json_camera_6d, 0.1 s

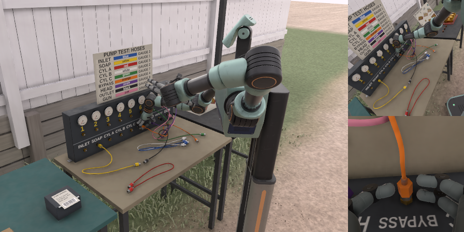R -210 81 2035, -25 77 58, -68 29 -68, 28, tips 0 -24 129, 12 22 130, -12 22 131. L -13 -92 1228, -3 -8 100, 90 44 6, 126, tips 0 102 126, 12 -103 129, -12 -103 129. Base. Camera 981, 3 -91 -42
{"right": {"position": [-0.210, 0.081, 2.035], "rotation": [0.691, 0.565, -0.452, -0.677, 0.286, -0.678], "gripper": 0.028, "thumb": [0.000, -0.024, 0.129], "index": [0.012, 0.022, 0.130], "middle": [-0.012, 0.022, 0.131]}, "left": {"position": [-0.013, -0.092, 1.228], "rotation": [0.443, -0.894, -0.059, 0.896, 0.440, 0.064], "gripper": 0.126, "thumb": [0.000, 0.102, 0.126], "index": [0.012, -0.103, 0.129], "middle": [-0.012, -0.103, 0.129]}, "base": [0.000, 0.000, 0.000]}

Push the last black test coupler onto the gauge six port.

{"right": {"position": [-0.194, 0.073, 2.008], "rotation": [0.716, 0.553, -0.426, -0.647, 0.299, -0.701], "gripper": 0.028, "thumb": [0.000, -0.024, 0.129], "index": [0.012, 0.022, 0.130], "middle": [-0.012, 0.022, 0.131]}, "left": {"position": [-0.013, -0.092, 1.228], "rotation": [0.442, -0.895, -0.059, 0.896, 0.439, 0.064], "gripper": 0.126, "thumb": [0.000, 0.102, 0.125], "index": [0.012, -0.103, 0.128], "middle": [-0.012, -0.103, 0.128]}, "base": [0.000, 0.000, 0.000]}
